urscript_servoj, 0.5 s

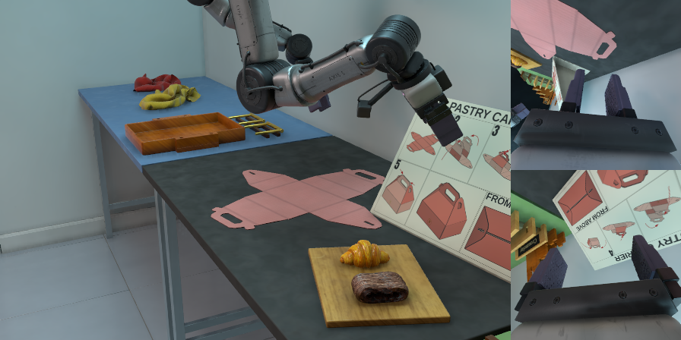R joints 7 0 21 109 27 -96 140, 474 -297 281, 43 35 -83, -47 88 13, 94. L joints -65 -10 6 128 34 -42 132, 69 182 176, 47 -27 -84, 30 94 -14, 32. Torso joints 626. Base. Camera 641 -1347 556, -43 84 -33, 90 44 -3
servoj([0.1182, -0.0032, 0.3643, 1.8990, 0.4629, -1.6813, 2.4517]) # right
rq_move(0) # right
servoj([-1.1327, -0.1748, 0.0993, 2.2337, 0.5960, -0.7330, 2.3005]) # left
rq_move(168) # left
set_torso([0.626])
set_base([0.000, 0.000, 0.0000])

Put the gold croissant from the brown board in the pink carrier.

servoj([0.0536, 0.0589, 0.2975, 1.9364, 0.4877, -1.6449, 2.2758]) # right
rq_move(38) # right
servoj([-1.1335, -0.1164, 0.0542, 2.2410, 0.5124, -0.7119, 2.1837]) # left
set_base([0.000, 0.000, 0.0001])
